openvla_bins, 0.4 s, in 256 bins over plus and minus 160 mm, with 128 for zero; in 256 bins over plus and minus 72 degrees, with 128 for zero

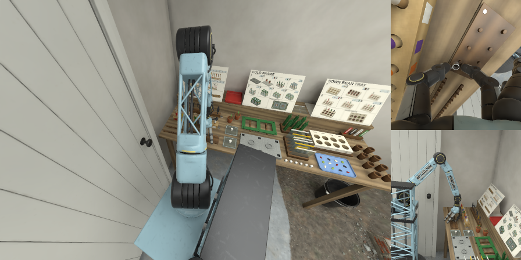R 76 18 1097, 0 66 75, 17 74 -65, 24, tips 0 -25 176, 30 124 157, 0 22 178, -30 125 157. Base. Head -63 49. Camera 873, 0 -66 -75

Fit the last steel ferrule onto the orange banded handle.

128 131 131 128 128 128 1 128 133 128 128 128 128 128 123 128 128 128 128 128 128 128 128 128
